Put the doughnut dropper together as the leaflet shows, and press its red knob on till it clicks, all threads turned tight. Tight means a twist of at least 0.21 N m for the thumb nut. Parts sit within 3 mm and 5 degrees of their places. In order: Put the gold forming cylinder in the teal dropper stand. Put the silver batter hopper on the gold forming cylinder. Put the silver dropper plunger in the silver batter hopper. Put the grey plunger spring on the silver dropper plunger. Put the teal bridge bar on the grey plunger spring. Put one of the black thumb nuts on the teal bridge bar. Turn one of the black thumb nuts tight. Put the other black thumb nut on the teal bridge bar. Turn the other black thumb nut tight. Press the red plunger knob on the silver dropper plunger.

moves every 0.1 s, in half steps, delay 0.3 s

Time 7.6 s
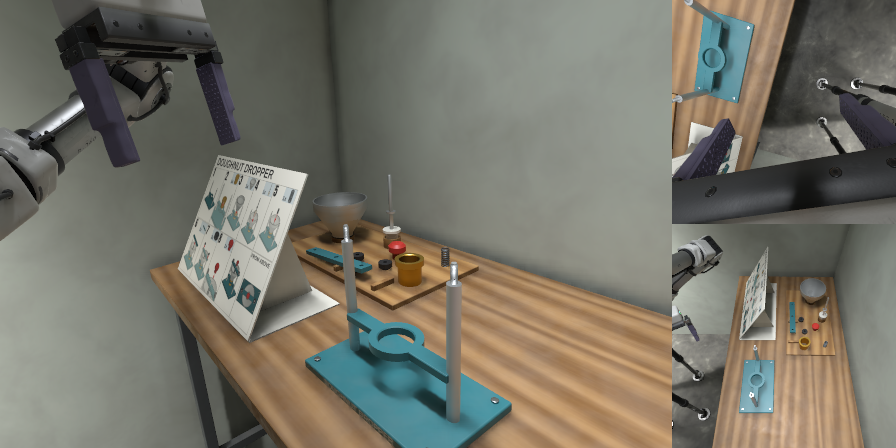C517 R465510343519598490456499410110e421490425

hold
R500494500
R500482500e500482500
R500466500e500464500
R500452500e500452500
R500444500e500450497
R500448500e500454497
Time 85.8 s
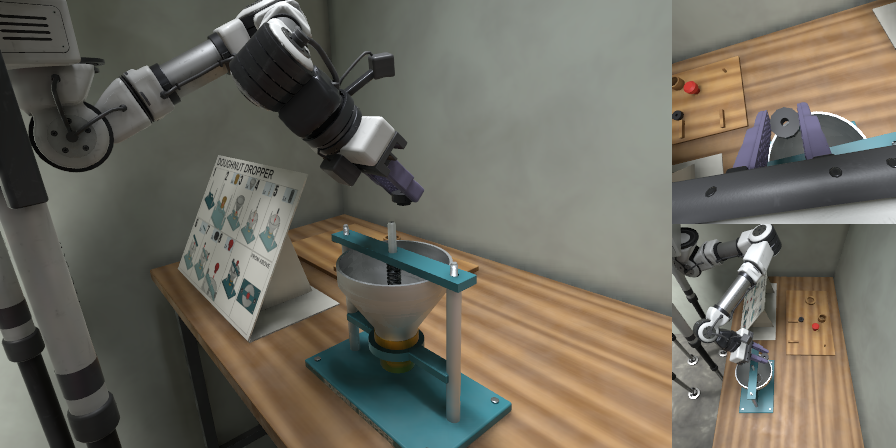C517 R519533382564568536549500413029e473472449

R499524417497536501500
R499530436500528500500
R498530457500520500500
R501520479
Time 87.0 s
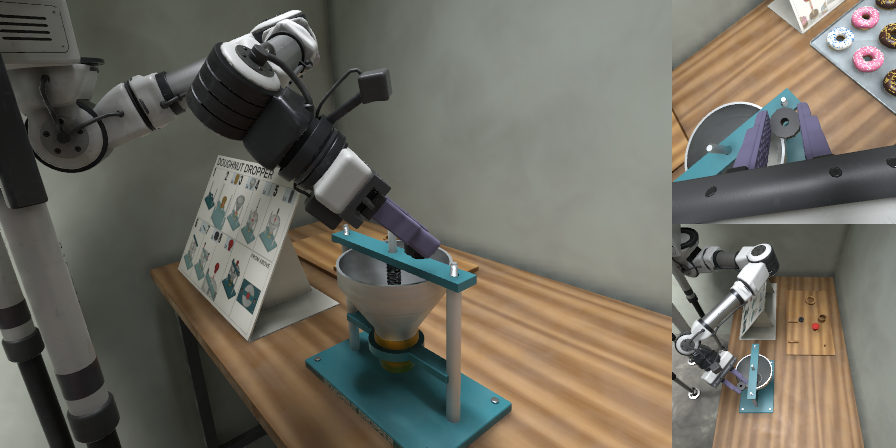C517 R519539352573568506508501400029e480481437

R511506502
R500508500
R498510499
R500510500
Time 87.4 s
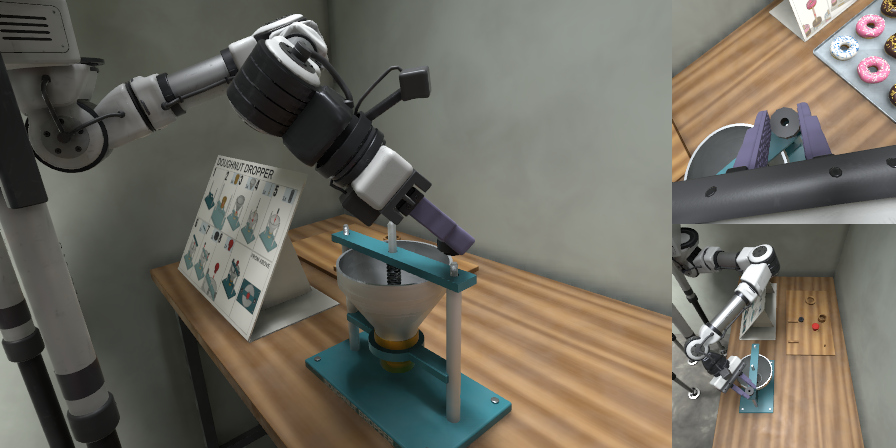C517 R527539353573569506508501400029e480483438

R500510500
R500510500
R498512499
R498512499
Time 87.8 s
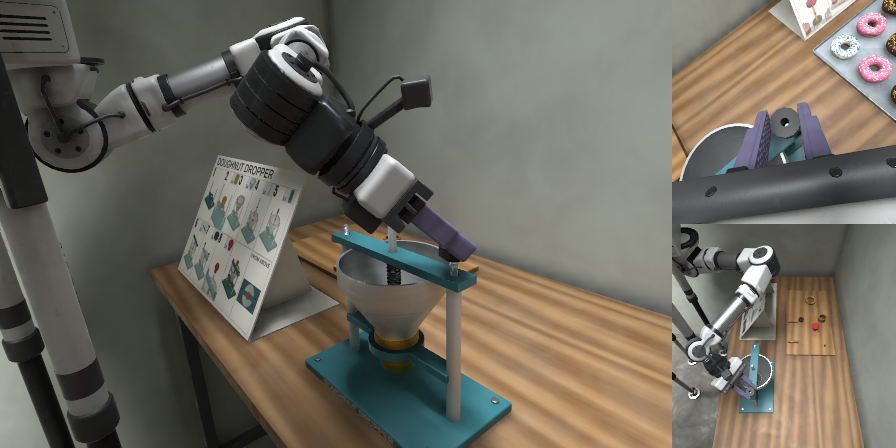C517 R527541353573568506508501400029e480484438

R500512500
R500508500
hold
R500502500
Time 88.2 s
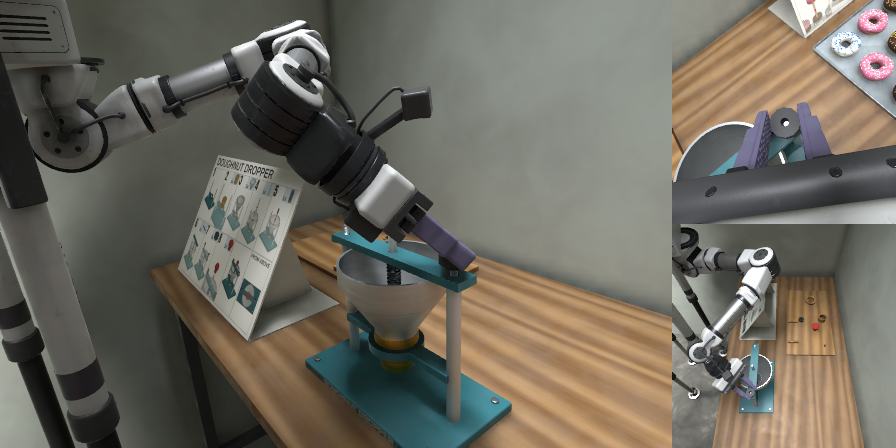C517 R527544353573568506508501400029e480485438

hold
R500502500499500502517
hold
hold
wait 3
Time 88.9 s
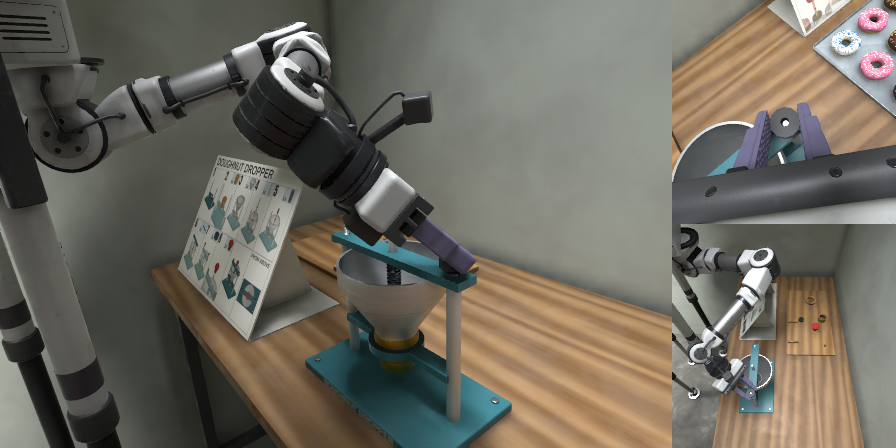C517 R527544353573569506508501400028e481485438

R500500500501500503500
R497502501498500522500
R496502500495498544500
R496502500491492553500
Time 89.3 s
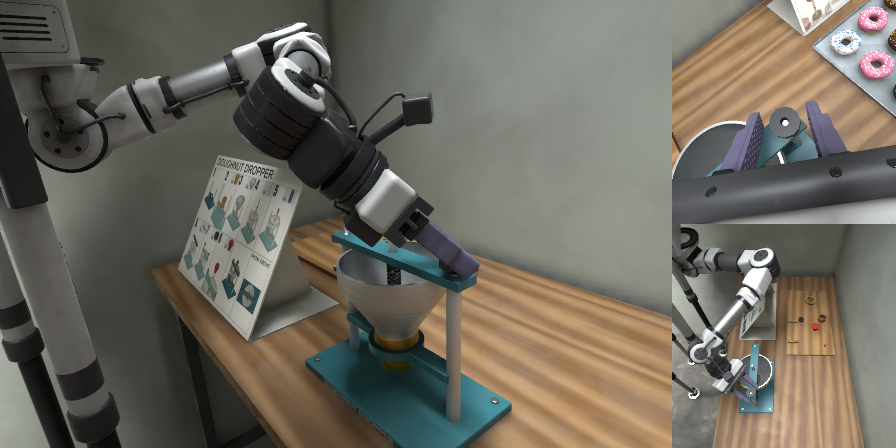C517 R527545353572569506508501400045e481485438

R496502500492486556500
R496502500489476557500
R496504500488468556500
R496504500486464554500
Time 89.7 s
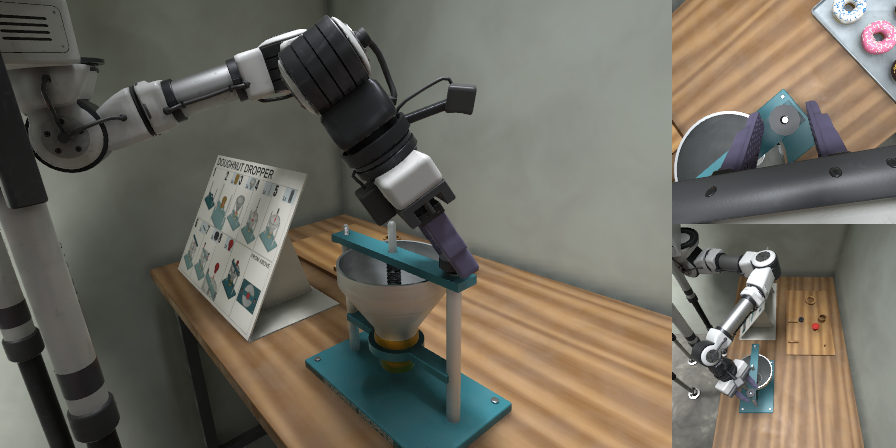C517 R526545352548587505512500401045e481488439

R496504500484466549500
R498502499489478530500
hold
R500500500499500502500
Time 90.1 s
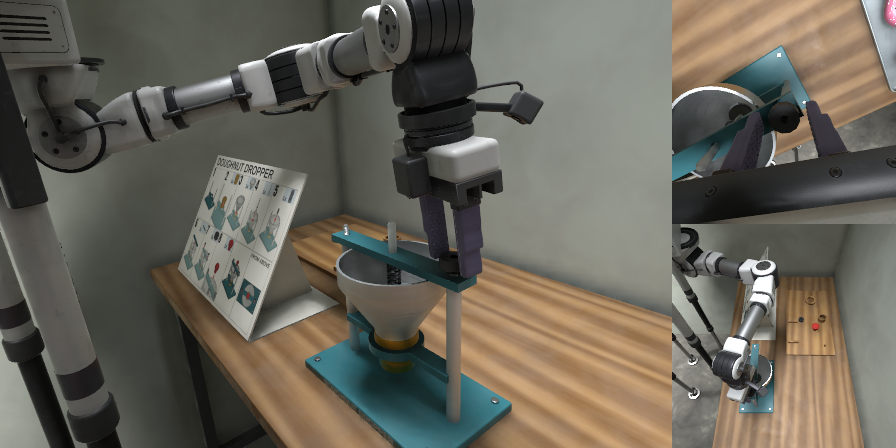C517 R526545352509600503534500406045e483494434

hold
hold
R500500500501500498460
R500500500500500500460
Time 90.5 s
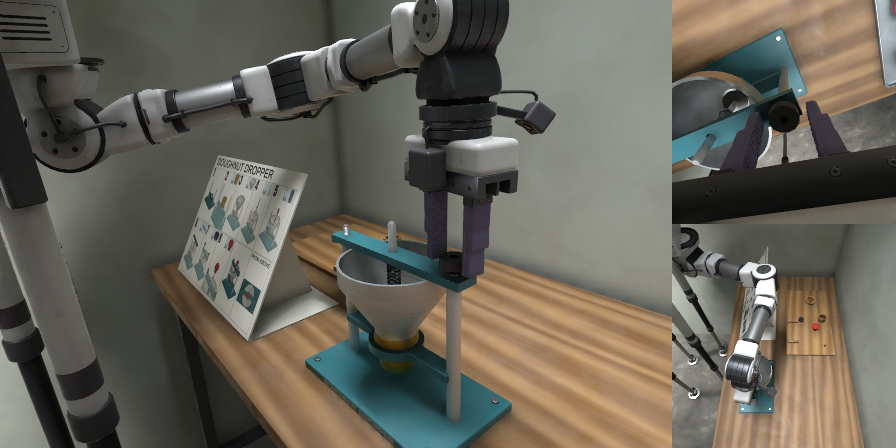C517 R525546352500600500540500409045e484496433

R500500500500500500460
R500500500
R500500500500500500461
hold
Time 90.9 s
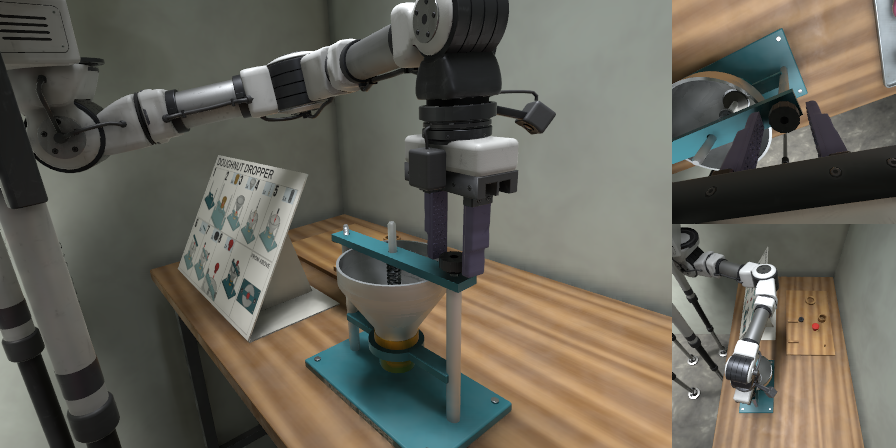C517 R526546352500600500540500409045e484496433

R500500500500508500500
R500500500500544500500
R500500500498584499500
R499500502498604499500
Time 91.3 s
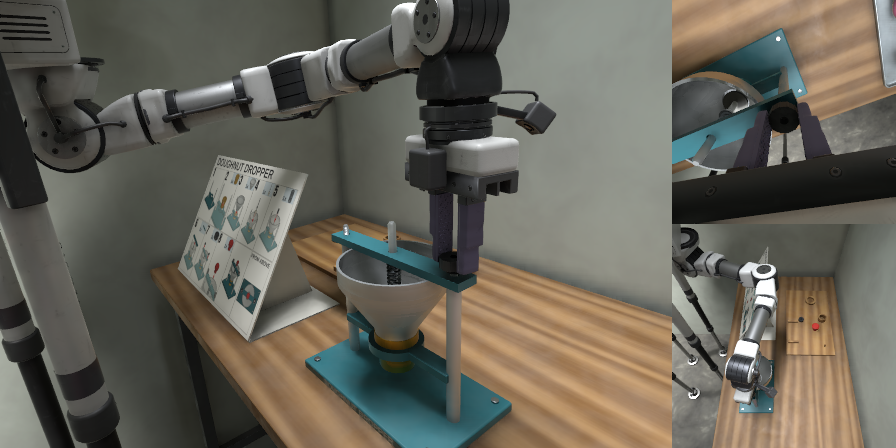C517 R526546352500600500540500408029e484496433

R499500502498608499500
R499500502498608499500
R499500502498608499500
R499500502497608501500
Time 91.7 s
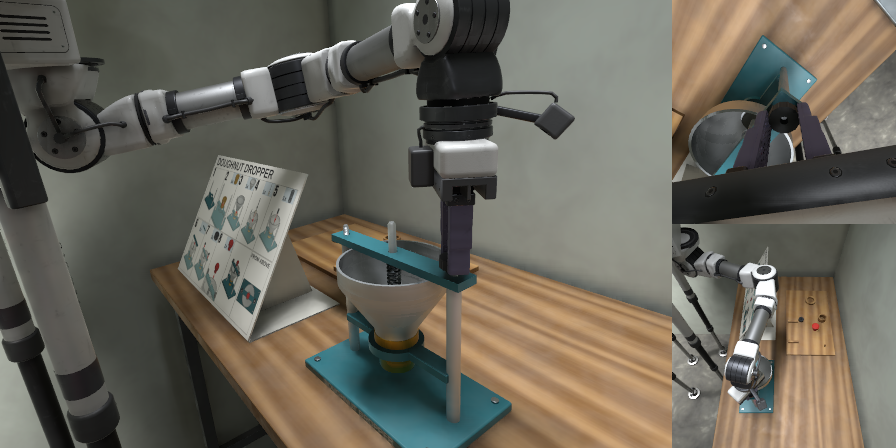C517 R526546352500600500482500402029e484497432

R499500502497608501500
R499500502497608501500
R499500502499610502500
R499500502500610500500
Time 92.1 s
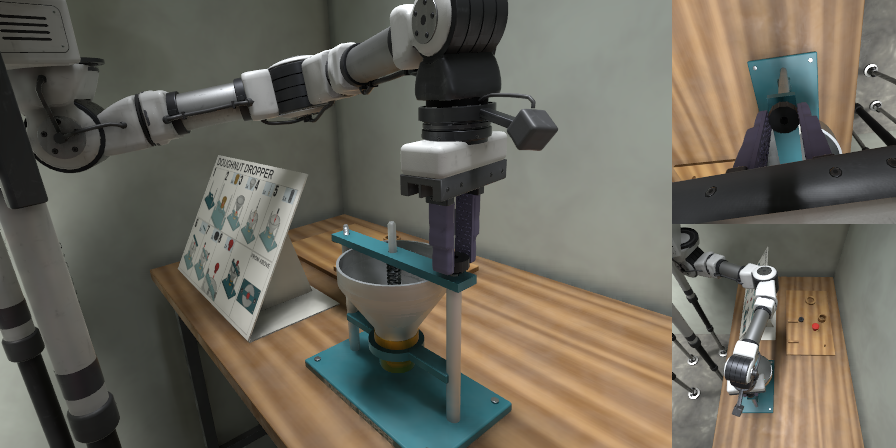C517 R526546352501600500417500444029e484498432

R499500502500608500500e501512498
R499500502499608502500
R499500502499608502500
R499500502498608499500
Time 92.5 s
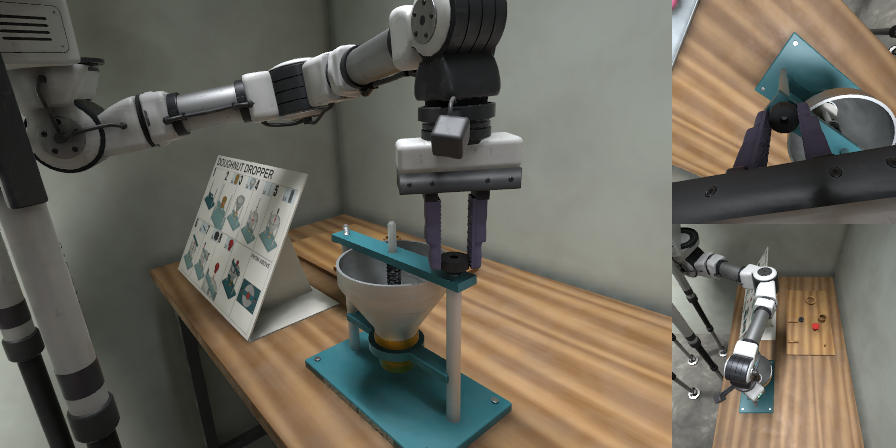C517 R525546352501600500402501519029e484499432

R499500502498608499500
R501500503498610499500
R499500502498610499500
R499500502498608499500
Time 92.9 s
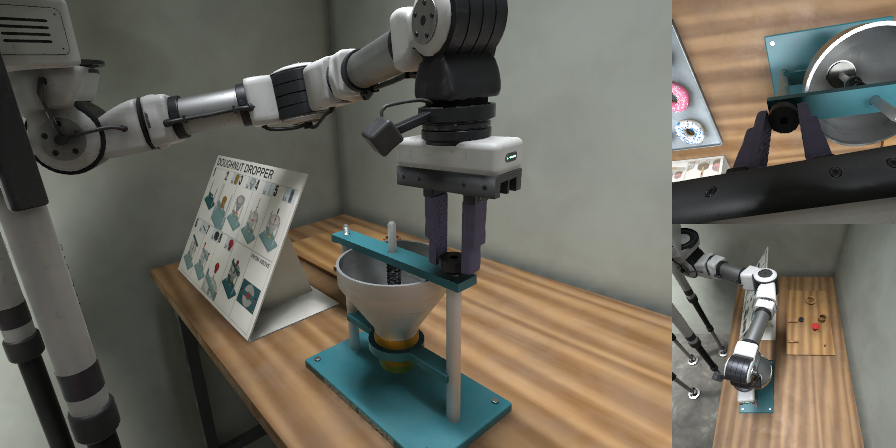C517 R525546352500600500444500583029e484501432

R499500502498608499500
R499500502498608499500
R499500502498602499500
R500500500499566502500
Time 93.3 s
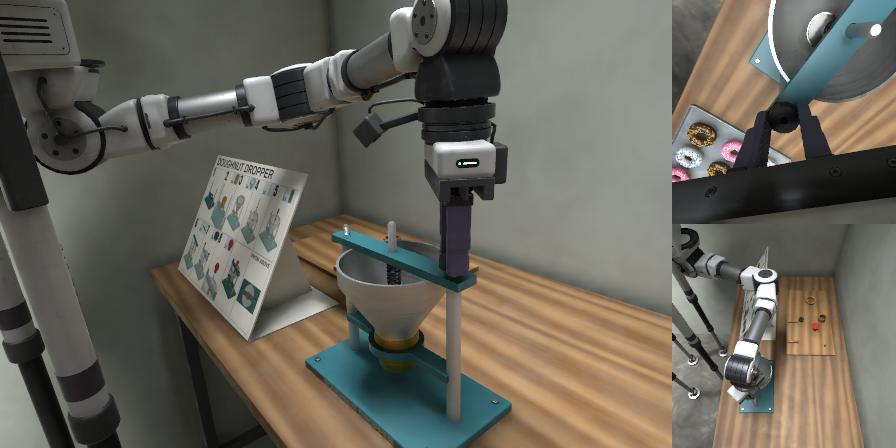C517 R525546352500600500520500598029e484501432

hold
hold
hold
R499500502500500500511
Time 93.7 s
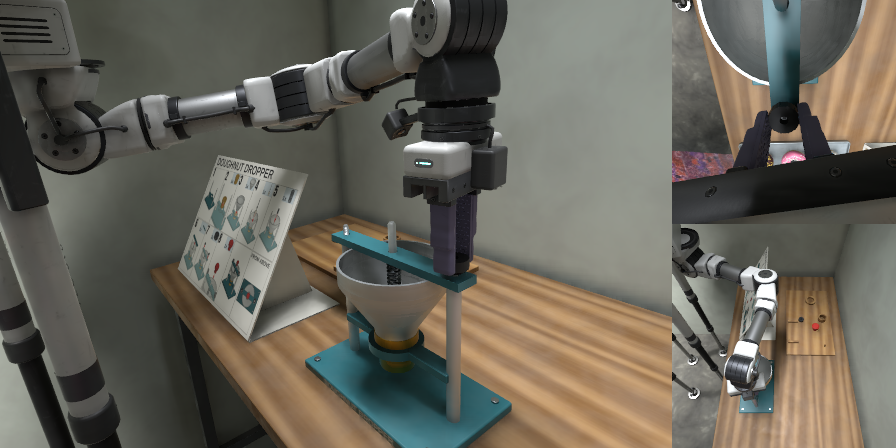C517 R525546352500600500571500571029e484501432

hold
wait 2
R500500500
hold
R501500498500476500500
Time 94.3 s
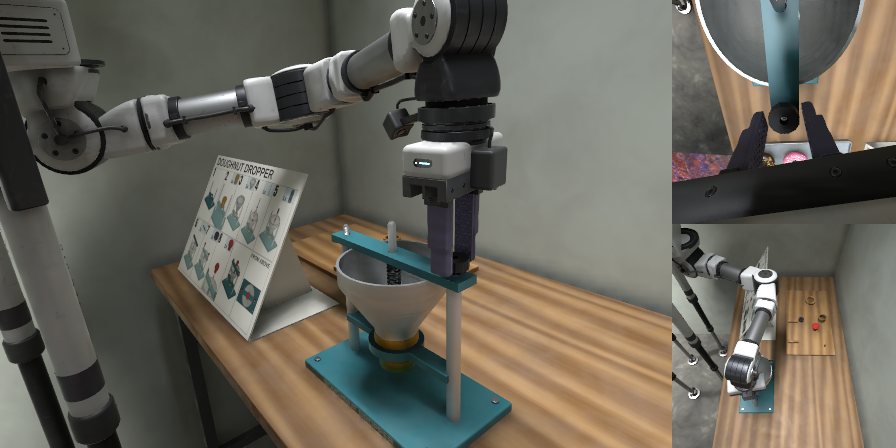C517 R525546352500600500571500571040e484501432

R500500500500434500500e501502498
R500498500500402500500
R500500500500392500500
R500500500502390501500
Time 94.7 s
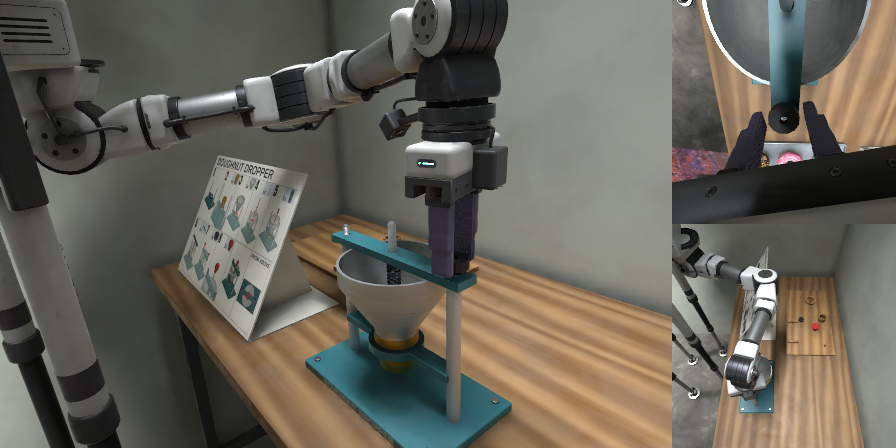C517 R525546352500600500561500579040e484501432

R500500500502390501500e501500498
R500498500500390500500
R500500500500390500500
R500500500502388501500
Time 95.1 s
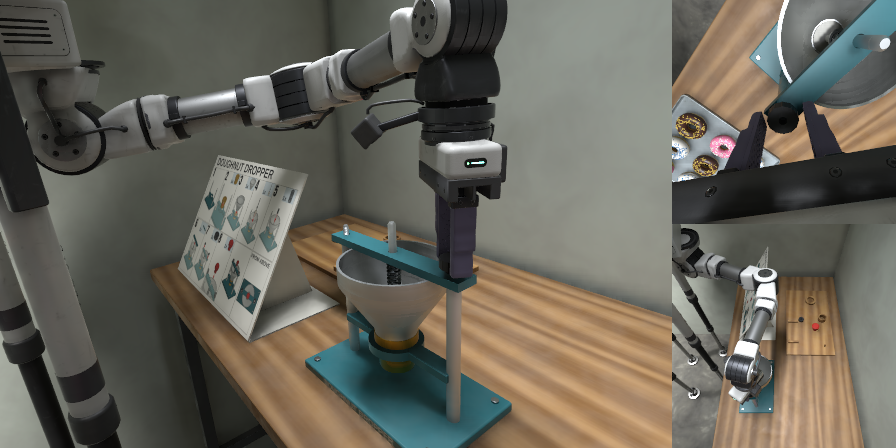C517 R525546352500600500488500599040e484501432

R501498498502388501500
R501498498500390500500
R500500500500390500500e500500500
R499500502502390501500
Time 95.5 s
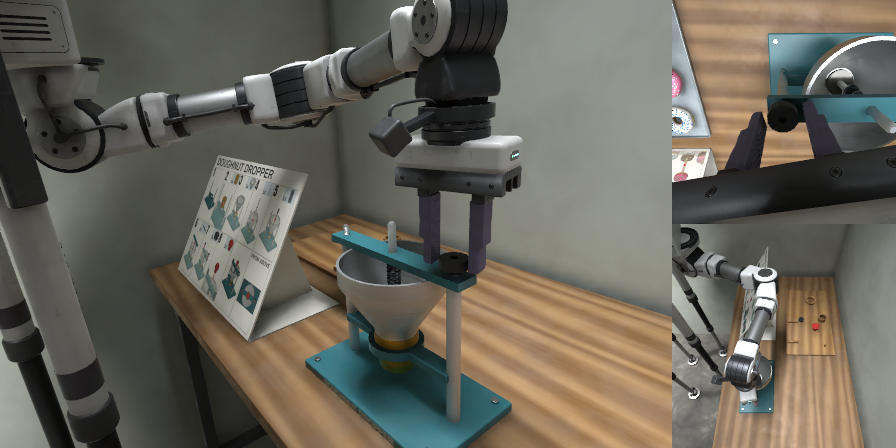C517 R525546352500600500420500560040e484500432

R500500500502390501500
R500500500500390500500
R500502500500390500500
R500500500502390501500e500498500
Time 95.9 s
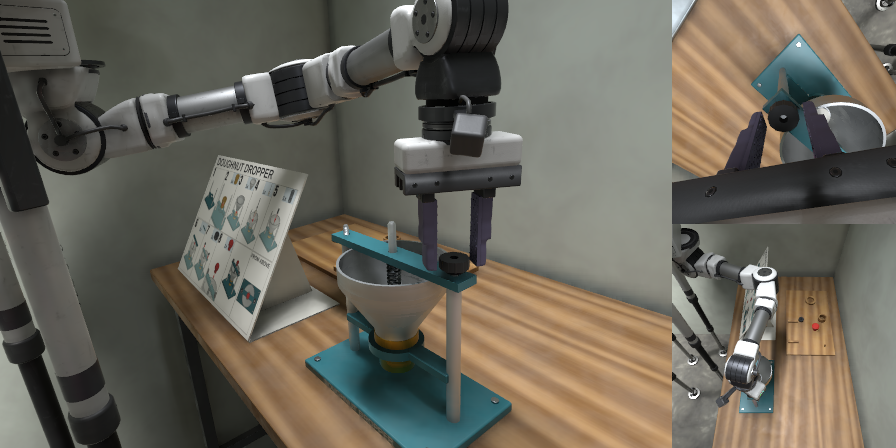C517 R525546352500600500401500484040e484499432

R500498500502390501500
R498500499502390501500
R500500500500390500500
R500500500500390500500
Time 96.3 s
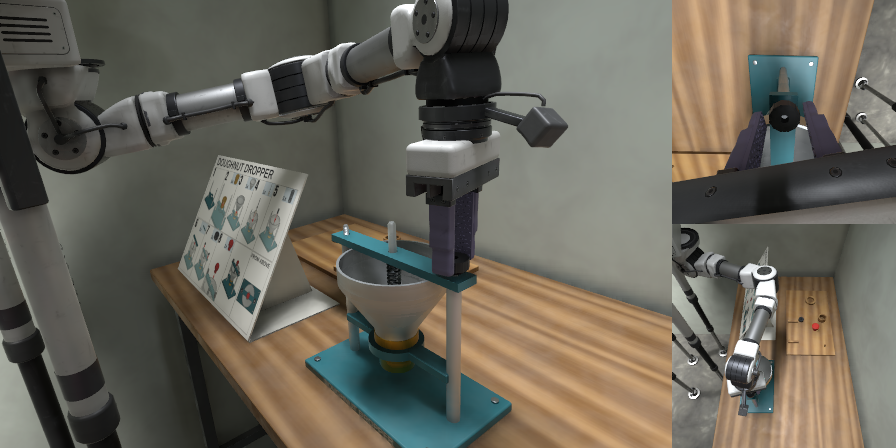C517 R525546352500600500443500418040e484498432

R500500500502390501500
R500500500502390501500e500500500
R500500500502390501500
R500500500502388501500
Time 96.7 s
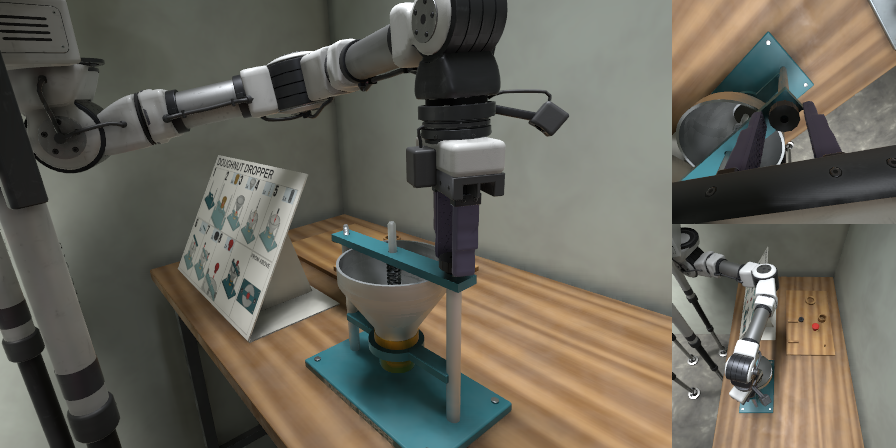C517 R525546352500600499519499402040e484496433

R500500500502388501500
R500500500502390501500
R500500500502390501500
R500500500502414501500
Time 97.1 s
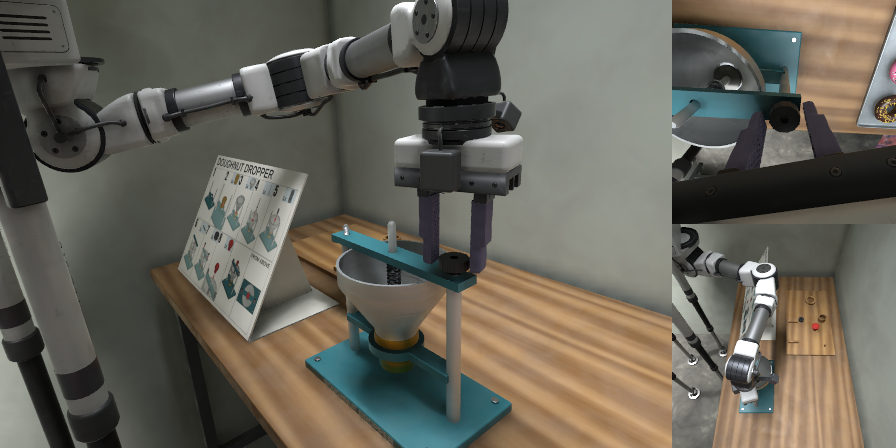C517 R525546352500600500584500446040e484495433

R500500500500456500500
R500500500
hold
hold
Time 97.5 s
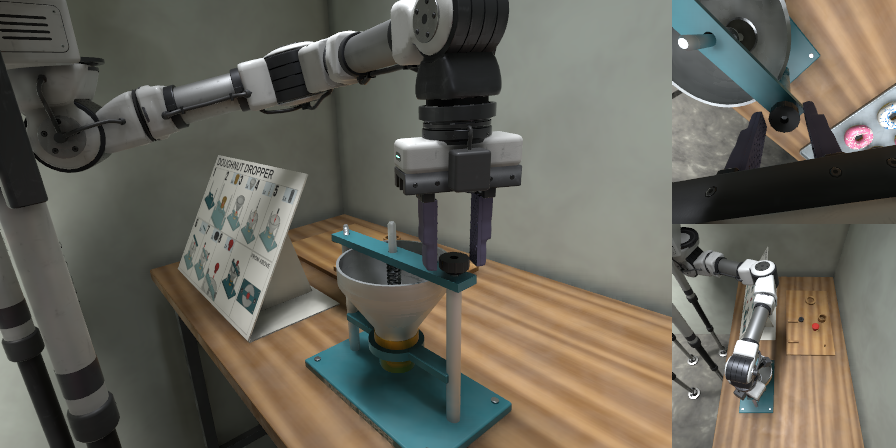C517 R525546352500600500599500510040e483493433

R500500500500500500460
hold
hold
hold
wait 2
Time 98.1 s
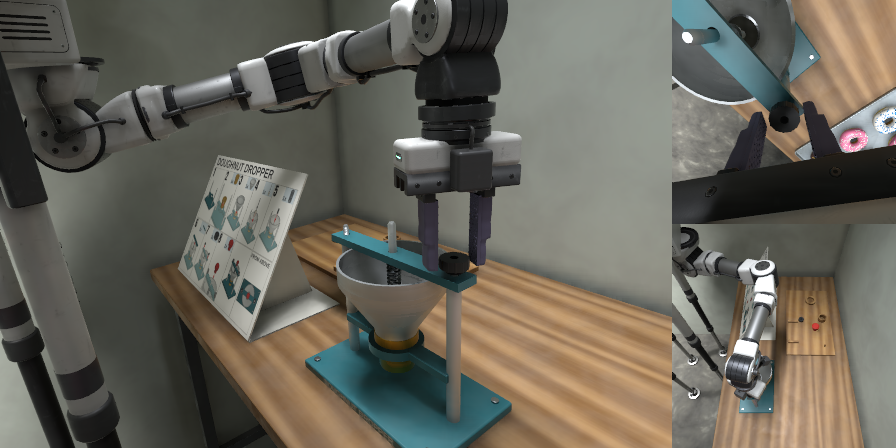C517 R525546352500600500599500512040e483493433

R498500499500524500500
R498500499500568500500
R498500499500598500500
R498500499498610499500
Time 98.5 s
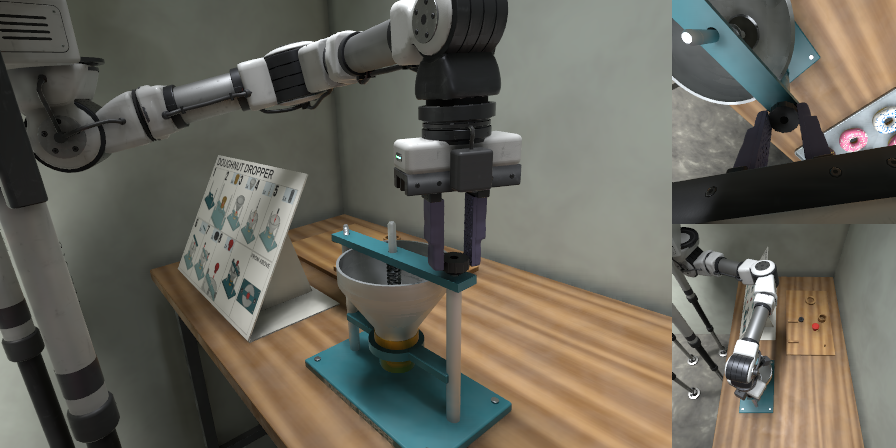C517 R525546352500600500599500511028e483493433

R498500499498612499500
R498500499498612499500e503516499
R498500499498610499500
R498500499498610499500
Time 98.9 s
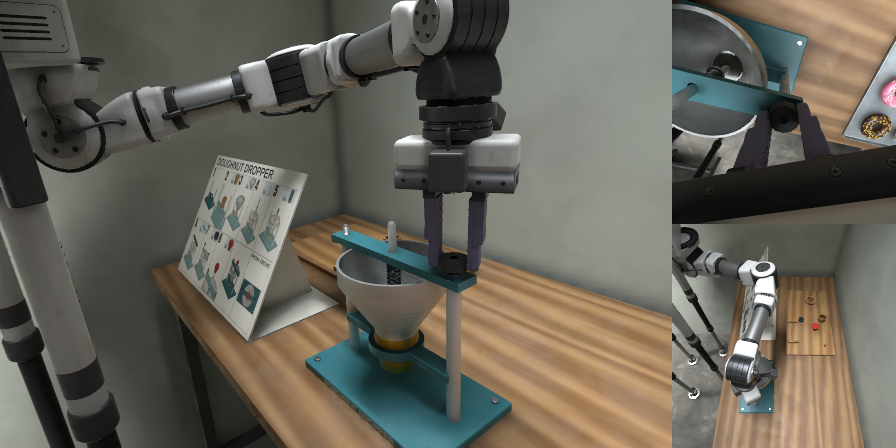C517 R526546352500600500583500445028e483494433

R498500499497612501500
R498500499497612501500
R497500501497612501500
R497500501497612501500
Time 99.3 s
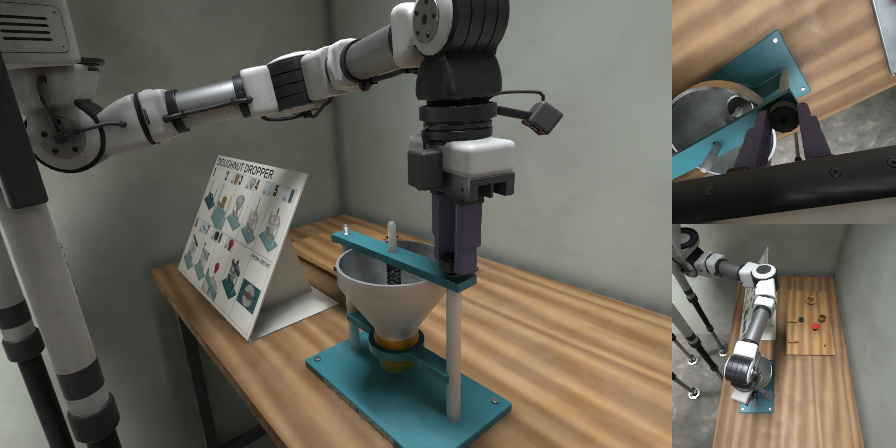C517 R526546352500600501519501402028e484496432

R497500501497610501500
R497500501497610501500
R497500501497612501500
R497500501497612501500
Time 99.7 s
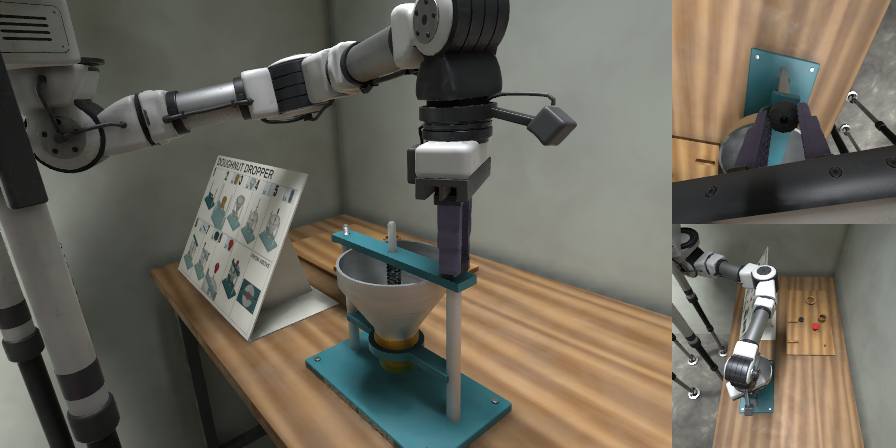C517 R526546352500600501442501418028e484497432

R499500502499610502500e501516503
R499500502499610502500
R499500502499610502500
R499500502499610502500
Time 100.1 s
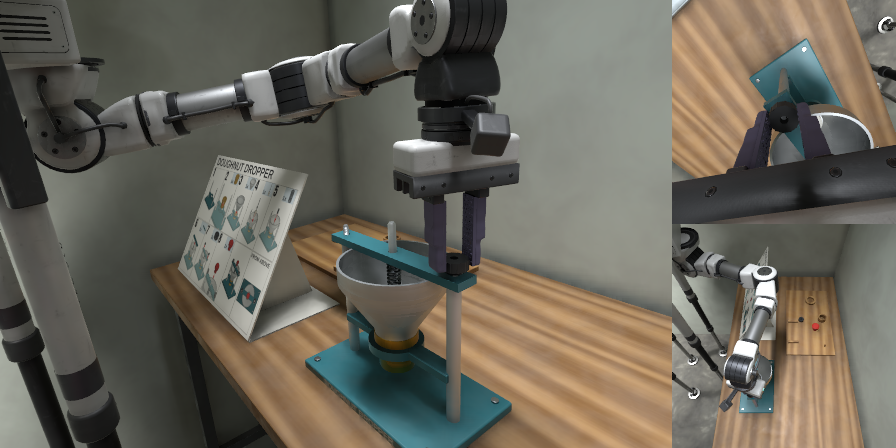C517 R525546352501600500401501484028e484498432

R499500502499610502500
R499500502499610502500
R499500502498610499500
R499500502498610499500
